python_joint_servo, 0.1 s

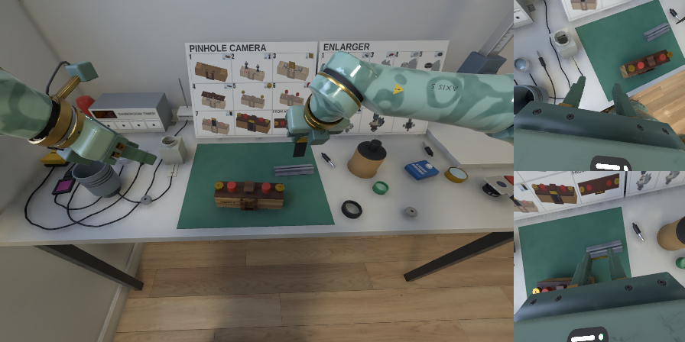R joints 108 32 -92 108 -144 95 44, 591 -96 156, 50 6 -86, 13 -99 0, 29. L joints 140 74 -118 133 -114 69 11, 487 249 193, 46 -28 -84, -53 -85 0, 49. Torso joints 206. Base. Head 2 49. Camera 205 3 472, 65 2 -76, 4 -100 0
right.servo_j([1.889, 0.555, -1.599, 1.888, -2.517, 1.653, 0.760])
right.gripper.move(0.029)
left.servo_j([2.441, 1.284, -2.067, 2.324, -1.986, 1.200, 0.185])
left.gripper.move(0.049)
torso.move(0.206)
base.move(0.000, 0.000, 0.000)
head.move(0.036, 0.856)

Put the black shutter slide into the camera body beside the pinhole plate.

right.servo_j([1.911, 0.449, -1.616, 1.964, -2.578, 1.770, 0.918])
right.gripper.move(0.000)
